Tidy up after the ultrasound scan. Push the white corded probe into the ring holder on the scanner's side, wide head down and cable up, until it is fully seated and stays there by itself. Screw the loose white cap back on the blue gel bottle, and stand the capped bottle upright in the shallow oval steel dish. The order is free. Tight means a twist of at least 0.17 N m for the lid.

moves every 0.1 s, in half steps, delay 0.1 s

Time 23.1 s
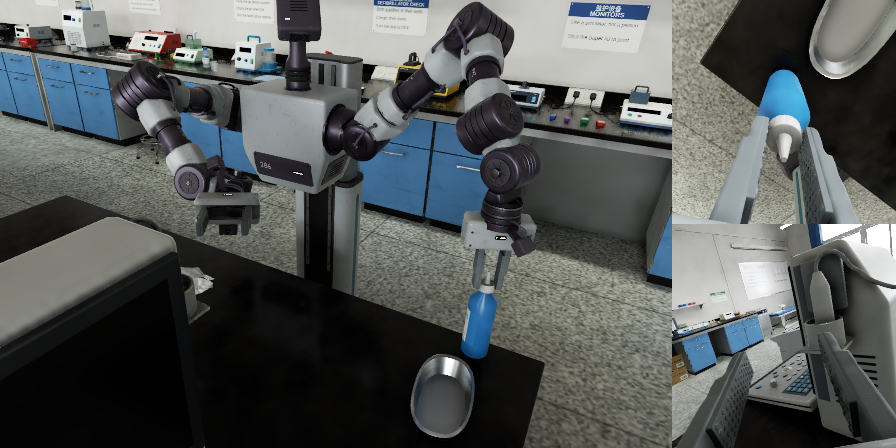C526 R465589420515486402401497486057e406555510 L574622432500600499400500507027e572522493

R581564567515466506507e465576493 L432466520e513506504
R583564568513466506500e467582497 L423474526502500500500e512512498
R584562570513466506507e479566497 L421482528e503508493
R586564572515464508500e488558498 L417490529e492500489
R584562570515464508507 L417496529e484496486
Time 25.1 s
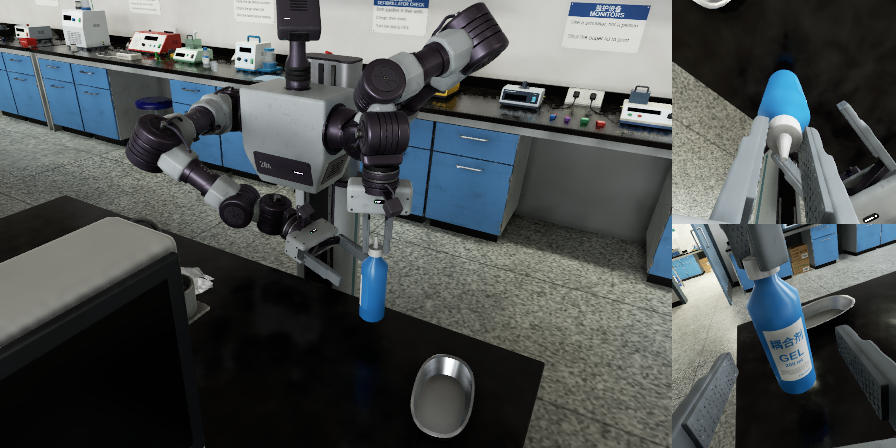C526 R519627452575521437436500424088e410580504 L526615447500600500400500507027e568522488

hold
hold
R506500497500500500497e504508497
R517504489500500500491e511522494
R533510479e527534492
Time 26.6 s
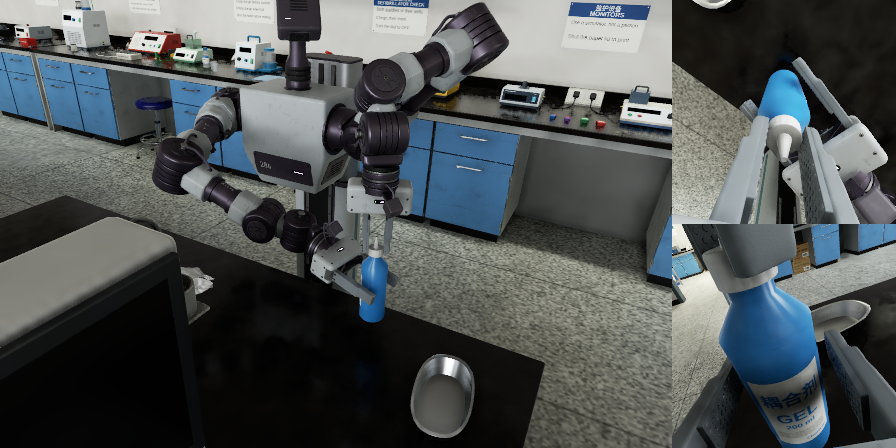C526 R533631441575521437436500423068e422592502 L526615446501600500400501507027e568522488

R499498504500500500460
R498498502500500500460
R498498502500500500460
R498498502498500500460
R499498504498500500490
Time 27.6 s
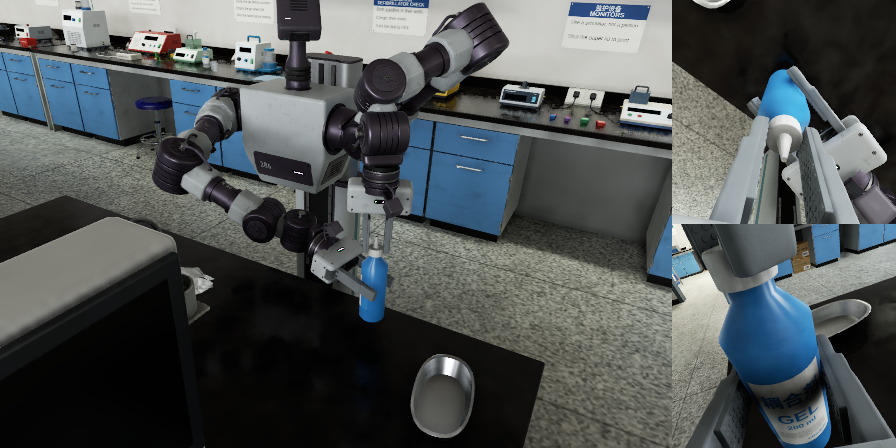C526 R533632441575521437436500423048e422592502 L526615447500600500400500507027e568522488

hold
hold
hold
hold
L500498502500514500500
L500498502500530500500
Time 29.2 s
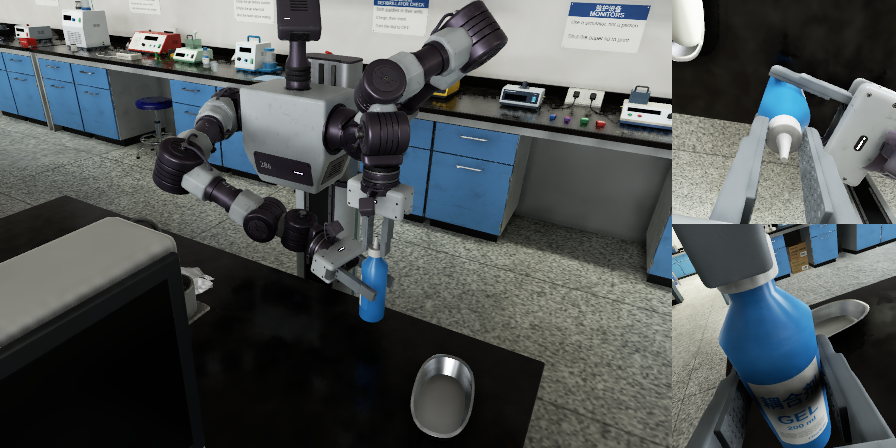C526 R533631441574521437435500424048e422592502 L526615446500600500418500558027e568521489

R498498502
R498498502
hold
R498498502500502500526 L500498502
L500498502500496500500
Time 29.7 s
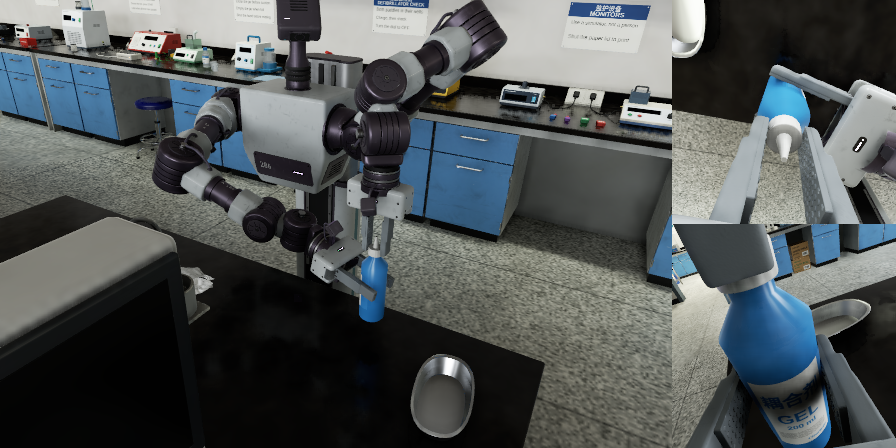C526 R533631441575522437436500423048e422592502 L526615447500600500416500555027e568521489

hold
R500498502
hold
hold
R497498505 L500496502
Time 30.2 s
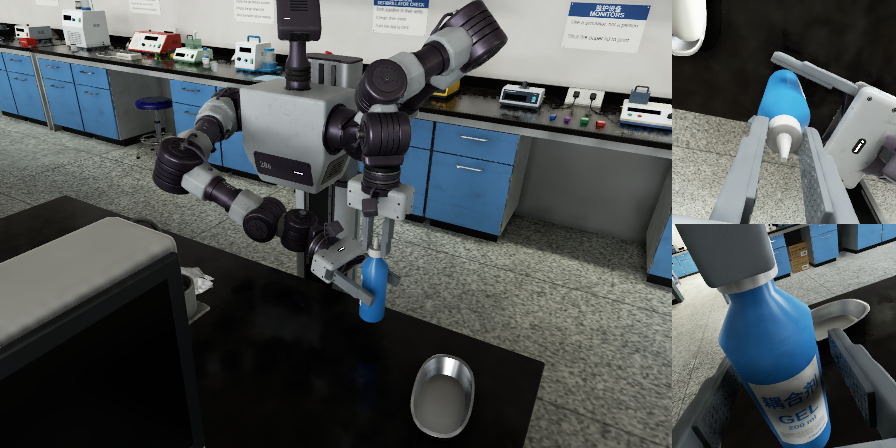C526 R533632441574522437435500424074e422592502 L526615446500600500415500553027e568521489

R493496509 L505496495
R486494514500500500506 L516496487
R479490519 L528498473
R472490527500500500511 L538498460
R466488531 L546498444
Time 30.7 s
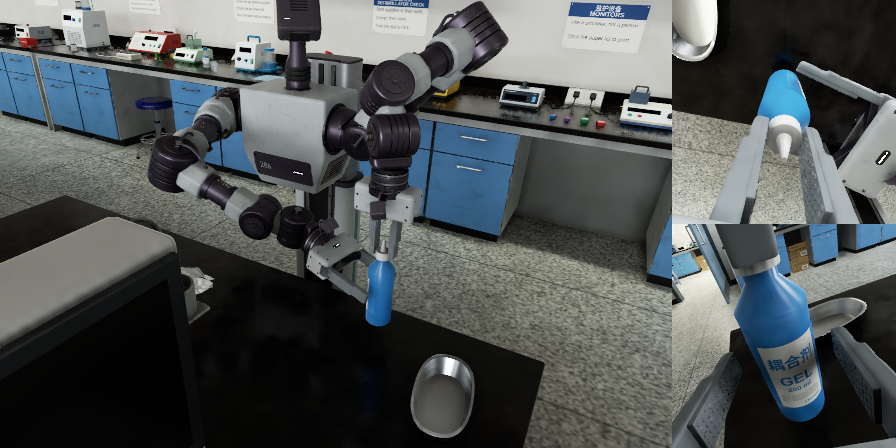C526 R530630444574522437435500424082e419591503 L530615442500600501415499553027e568522489

R463488534500500500503 L552498429
R461484534 L556496415498500498500
R459482537 L558496404
R457478539e455480513 L557498398
R456478541e454480515 L554500403
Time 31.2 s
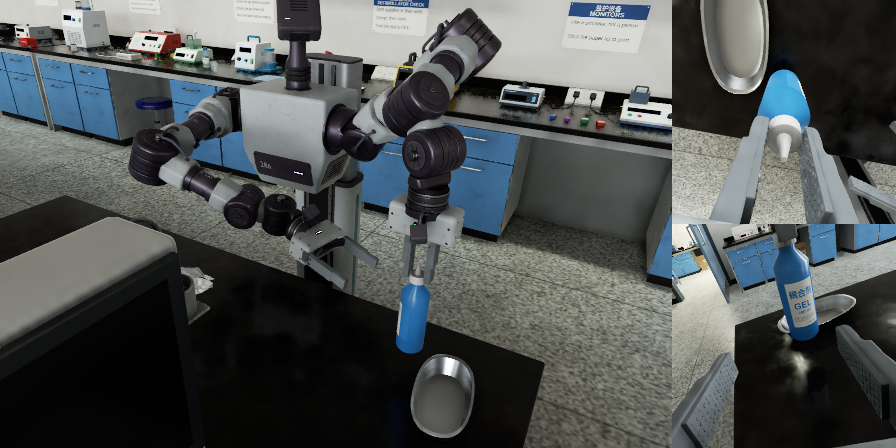C526 R520627452574522437435500424088e408588505 L544615422500600501415499553027e563524482

R457478539e457480513 L549504414
R461480536e460484514 L540506433
R472484529e471488510 L528504457
R481488519e481492507 L516502475
Re492498503 L507500491
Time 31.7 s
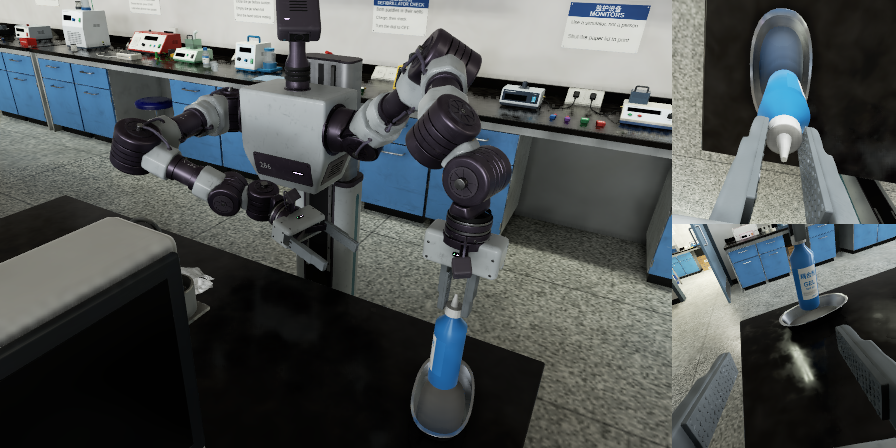C526 R511623459574522437435500424088e398584509 L554617405500600501415500553027e552532470

hold
R501498504
hold
hold
hold
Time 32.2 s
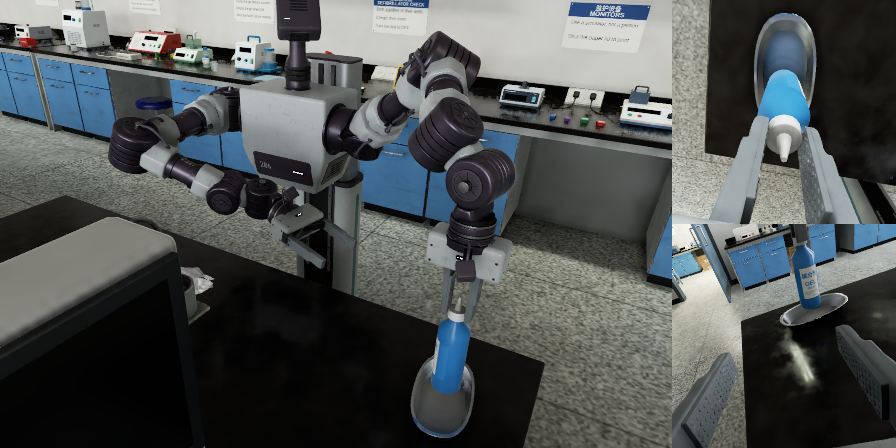C526 R511623460574522437435500424088e397583509 L555617403500600500415500553027e552532469

hold
L499496504
hold
R498498502
hold
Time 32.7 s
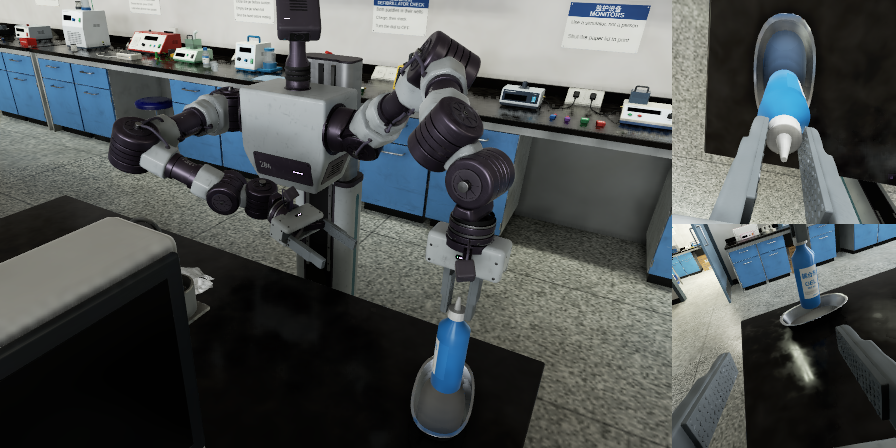C526 R511623460574522437435500424088e397583509 L555617403500600500415500553027e552532469

hold
L499508504
L496520503
L496534503
L496538503
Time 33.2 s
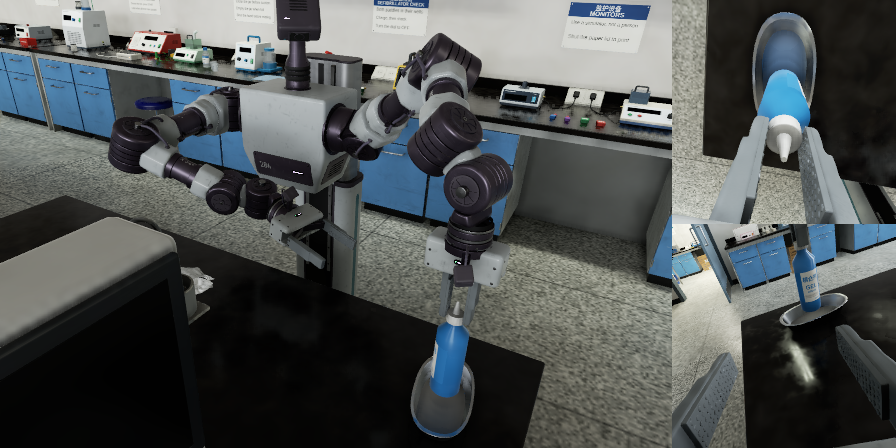C526 R510622460574522437435500424088e397583509 L554619403500600500415500553027e552533469

L498534502
L498526502
L498514502498500500500
L499508504
L499502504
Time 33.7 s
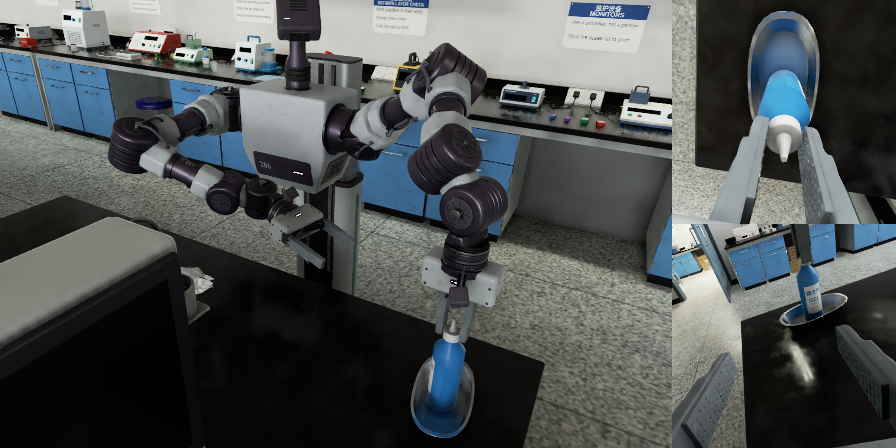C526 R510623460574522437435500424088e397583509 L554627403500600500415500553027e554537467

hold
hold
L501500504500500500523
hold
hold
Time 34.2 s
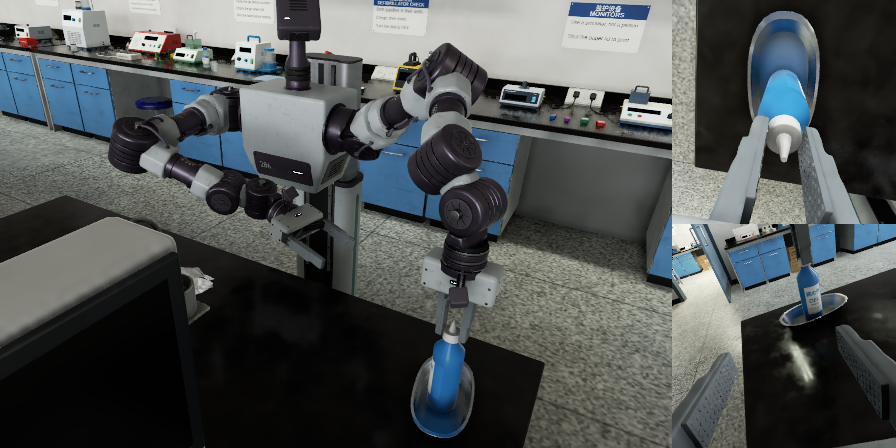C526 R510622460574522437435500424088e397583509 L554628403500600500415500553029e555537467

hold
hold
hold
L498496502
L498488502
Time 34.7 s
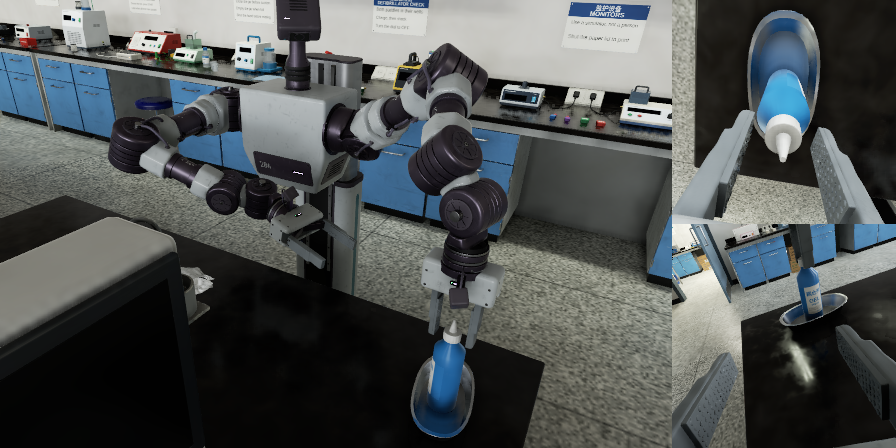C526 R510622460574522437435500424088e397583509 L554628403500600500415500553050e555537467

L498478502
L499462504
L501448506
L500438514
L502438526
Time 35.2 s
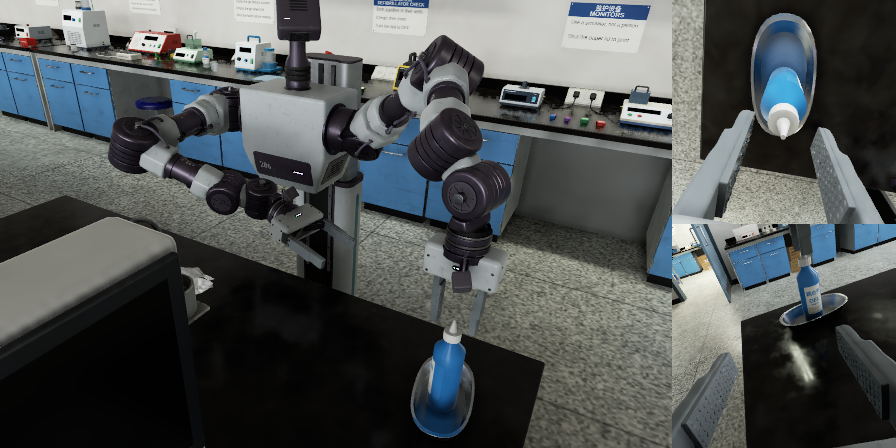C526 R510623460574522437435500424088e397583509 L554621403500600499415500553050e553534468

L505436546
L508438564
R501498504 L507440572e532462550
L507446570e535476545
L507458556e525484533
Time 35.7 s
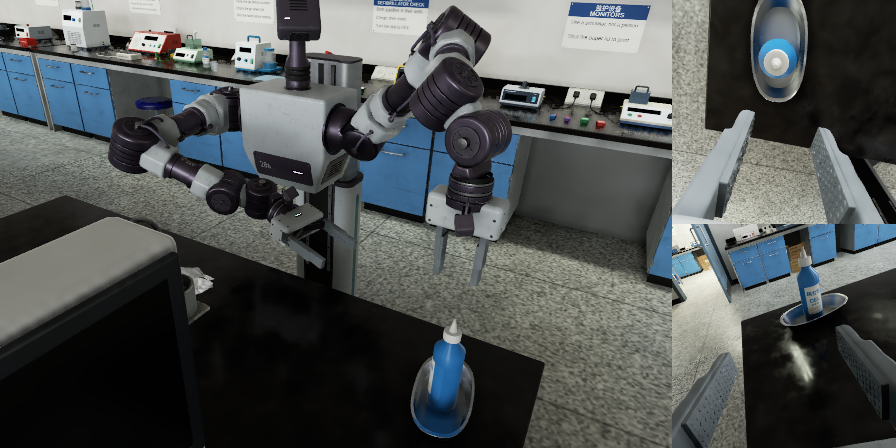C526 R511622460574522437435500424088e397583509 L555606414500600499415501553050e558523480

L504472538
L501484520
hold
hold
hold
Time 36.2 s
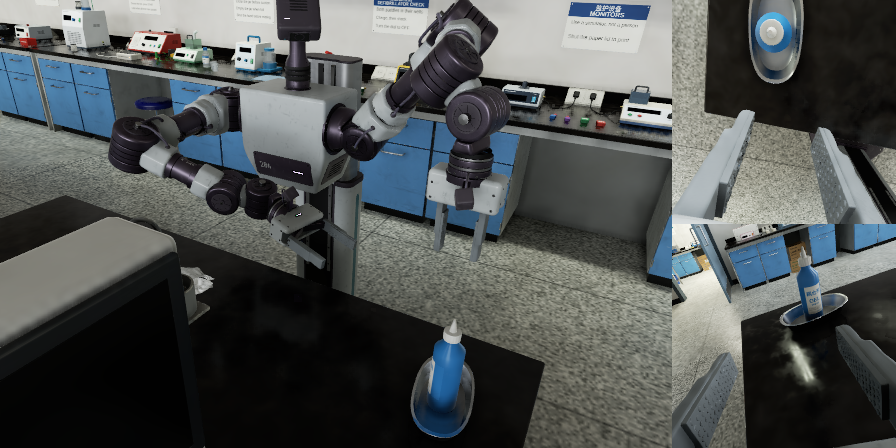C526 R510623460574522437435500424088e397583509 L556600422500600499415500553050e562520486

hold
hold
hold
hold
hold
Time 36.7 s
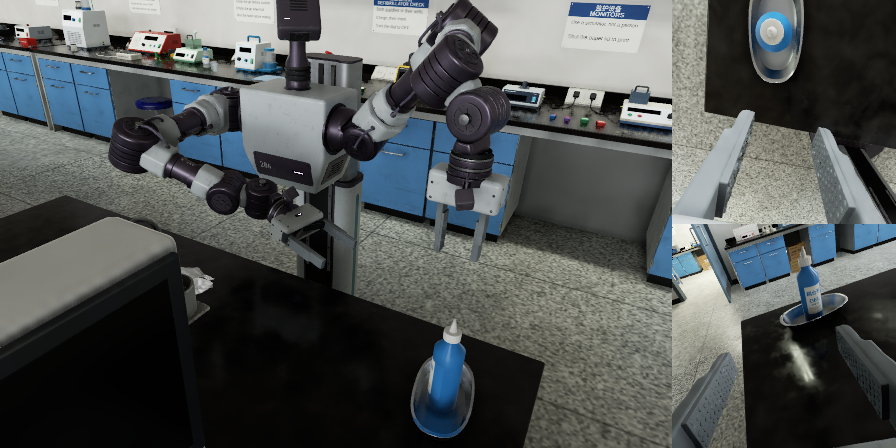C526 R511622460574522437435500424088e397583509 L556600422500600500415500553050e562520486

hold
hold
hold
hold
hold
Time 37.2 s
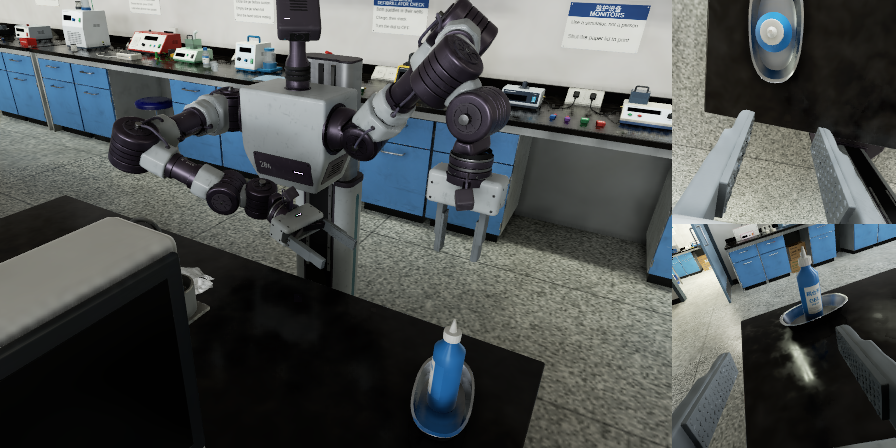C526 R511623460574522437435500424088e397583509 L556600422500600500415500553050e562520486

done
